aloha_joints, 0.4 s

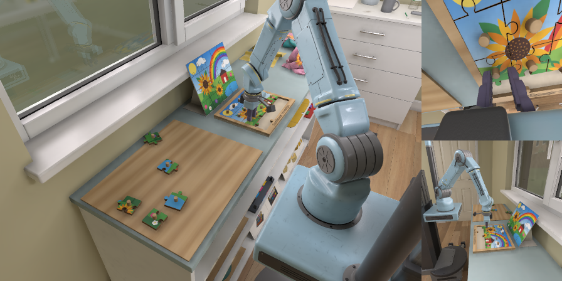R joints 44 44 6 112 -16 29 -34, 430 -300 836, 0 1 -100, -8 -100 -1, 24. Torso joints 530. Base. Camera 72 604 1504, 40 -67 -63, -86 -51 0
[0.762, 0.768, 0.104, 1.953, -0.286, 0.498, -0.589, 0.33, 0.530, 0.000, 0.000, 0.000]

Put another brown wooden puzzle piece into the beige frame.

[0.762, 0.737, 0.110, 1.959, -0.288, 0.528, -0.597, 0.34, 0.530, 0.000, 0.000, 0.000]
